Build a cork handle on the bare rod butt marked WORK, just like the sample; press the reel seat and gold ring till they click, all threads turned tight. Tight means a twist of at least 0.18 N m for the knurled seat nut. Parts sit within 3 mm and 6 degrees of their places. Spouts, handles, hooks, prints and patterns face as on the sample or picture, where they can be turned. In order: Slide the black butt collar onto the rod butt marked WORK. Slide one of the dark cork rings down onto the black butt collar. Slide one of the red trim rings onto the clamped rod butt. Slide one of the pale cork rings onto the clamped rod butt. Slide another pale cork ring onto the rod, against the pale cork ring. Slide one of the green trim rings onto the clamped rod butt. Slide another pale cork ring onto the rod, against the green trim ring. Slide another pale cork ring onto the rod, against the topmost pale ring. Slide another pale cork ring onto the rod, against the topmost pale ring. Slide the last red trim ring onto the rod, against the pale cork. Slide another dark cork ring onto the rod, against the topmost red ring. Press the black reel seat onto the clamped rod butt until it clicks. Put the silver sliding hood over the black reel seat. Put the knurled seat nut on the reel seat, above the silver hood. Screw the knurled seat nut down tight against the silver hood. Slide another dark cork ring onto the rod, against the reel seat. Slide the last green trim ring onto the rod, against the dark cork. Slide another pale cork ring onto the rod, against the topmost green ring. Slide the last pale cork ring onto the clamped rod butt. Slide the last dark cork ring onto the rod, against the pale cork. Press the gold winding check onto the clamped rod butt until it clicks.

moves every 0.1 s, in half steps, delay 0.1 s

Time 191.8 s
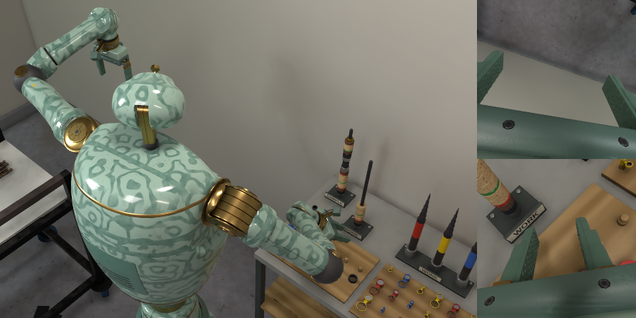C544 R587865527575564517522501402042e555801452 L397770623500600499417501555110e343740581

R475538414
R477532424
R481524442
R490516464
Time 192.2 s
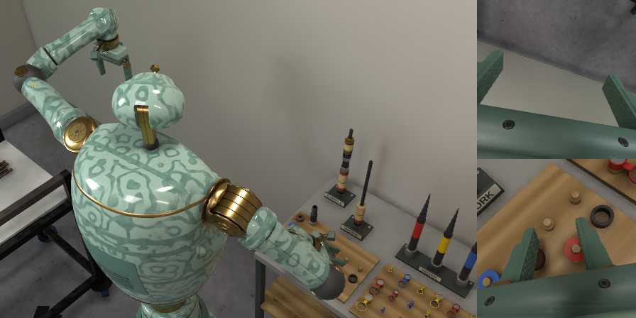C544 R582872511575564517522501402042e554800442 L397770623500600499417501555110e343740581

hold
R500500498
hold
hold
R502514500
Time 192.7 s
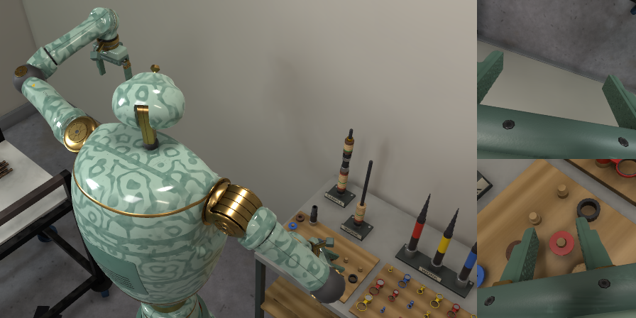C544 R581873510575564517522501402042e554800441 L397770623500600499417501555110e343740581

R502530500
R500534500
R500528500
R500514500
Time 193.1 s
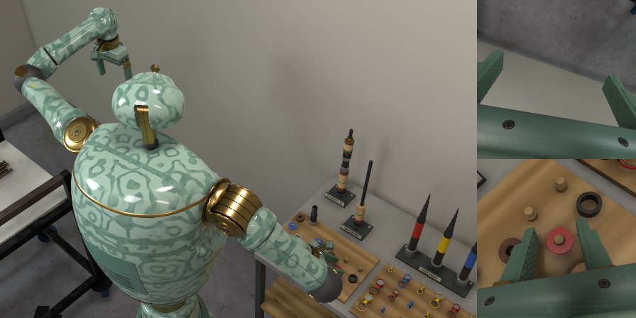C544 R582879510575564517521501402042e552803443 L397770623500600499417501555110e343740581

R498504500
hold
R500500500500500500479
hold
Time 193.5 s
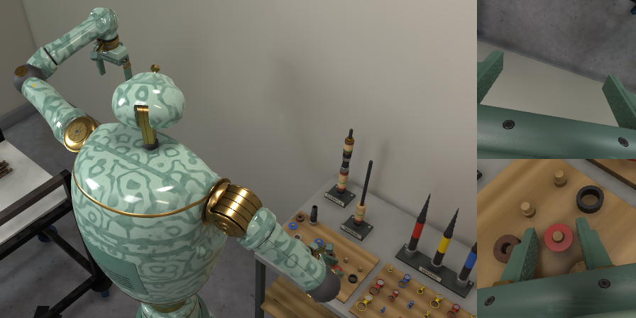C544 R582880510575564517521501402042e552803443 L397770623500600499417501555110e343740581

hold
hold
R500496500
R500474500
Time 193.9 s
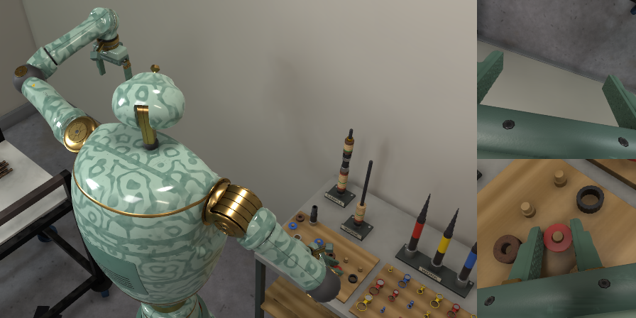C544 R582880510575564517521501402031e552803443 L397770623500600499417501555110e343740581

R502448502
R508424512e528468490
R514410526
R521406538
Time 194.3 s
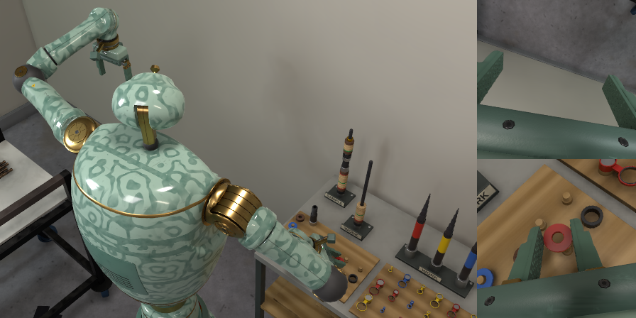C544 R583865513575564517522501402031e557797441 L397770623500600499417501555110e343740581

R523406544
R525408546
R525410546
R525410546
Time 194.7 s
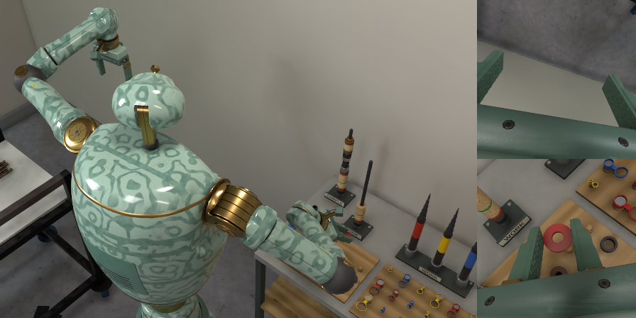C544 R588845522575564517522500402031e561793444 L397770623500600499417501555110e343740581

R523410548
R523410548
R525410548500500500500
R525410548
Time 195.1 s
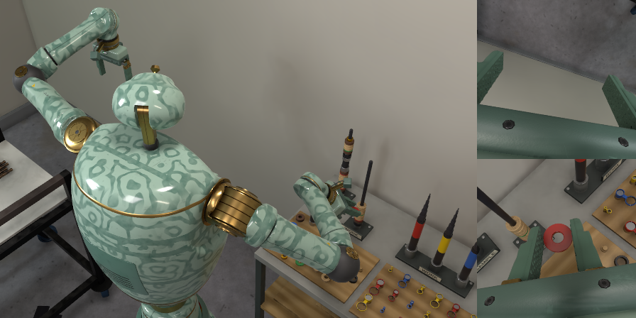C544 R593825532575564517522500402031e564790452 L397770623500600499417501555110e343740581

R523410546e513480550
R523410546
R523410546
R523418548
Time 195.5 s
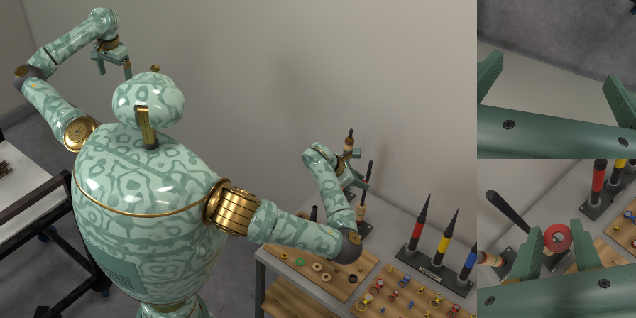C544 R598805542575565517522500402031e566786464 L397770623500600499417501555110e343740581

R525430548
R525458550
R525486550
R516510536
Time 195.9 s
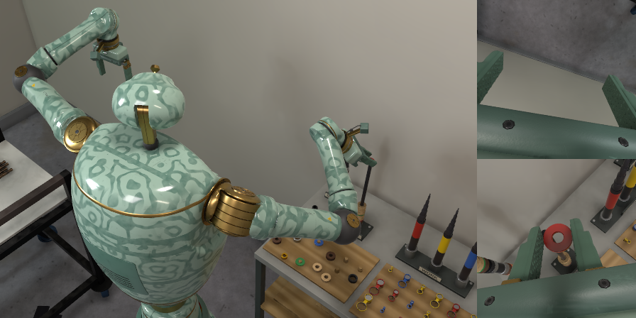C544 R604795553574565516521500402031e566782476 L397770623500600499417501555110e343740581

R508522516
R502516504
hold
hold
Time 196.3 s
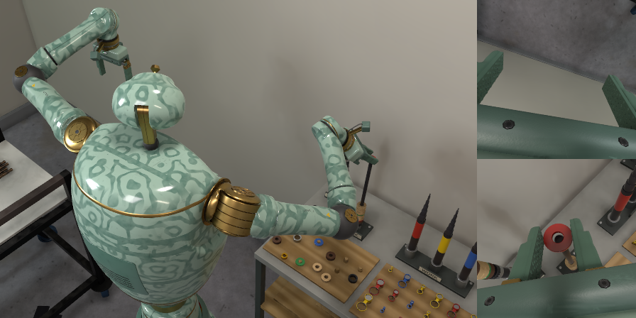C544 R605798556575564517522501402031e566783477 L397770623500600499417501555110e343740581

hold
R502504500
R504508502
R504518502
R502524500
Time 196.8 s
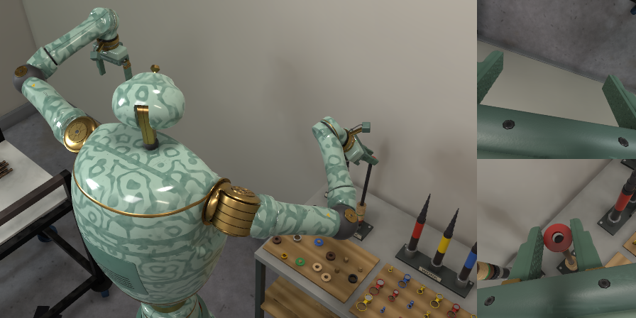C544 R605800556575564517522501402031e566783477 L397770623500600499417501555110e343740581

R500516498
hold
R500500500
hold
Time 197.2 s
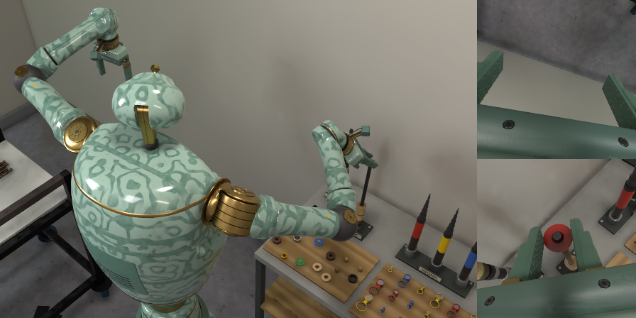C544 R605803556575564517522501402031e565784477 L397770623500600499417501555110e343740581

R500504500
R500524500
R500548500
R500572500
R498590500
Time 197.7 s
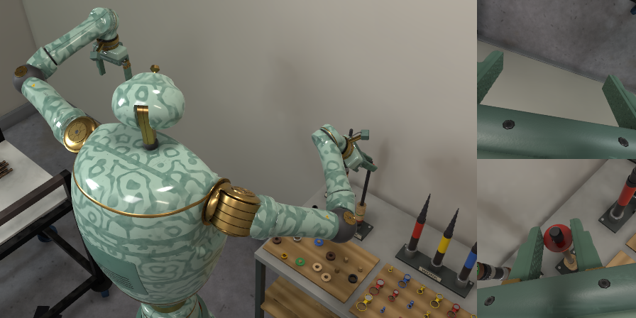C544 R606810556575564517521501402030e564786475 L397770623500600499417501555110e343740581

R498598500
R498598500
R498598500
R498596500
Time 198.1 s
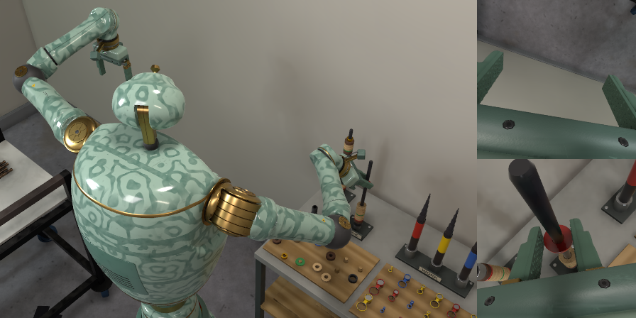C544 R606832556575564517521500402030e560792476 L397770623500600499417501555110e343740581

R496588500
R496574500
R496554500
R496532500
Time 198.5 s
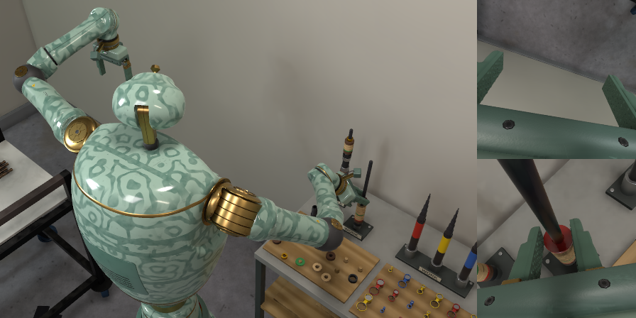C544 R606850557575564516521500402030e556797478 L397770623500600499417501555110e343740581

R498514500
R496510500
hold
hold
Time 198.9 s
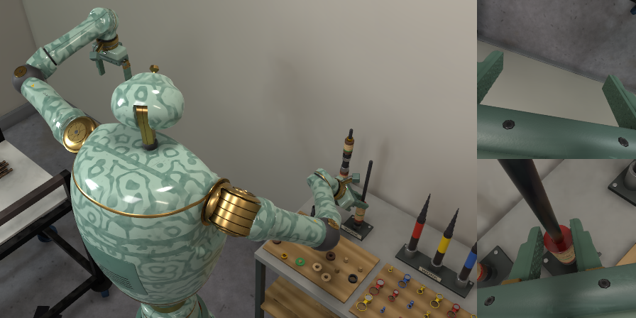C544 R606852557576563517521501402030e556797479 L397770623500600499417501555110e343740581

R496510500500500504511
hold
hold
hold
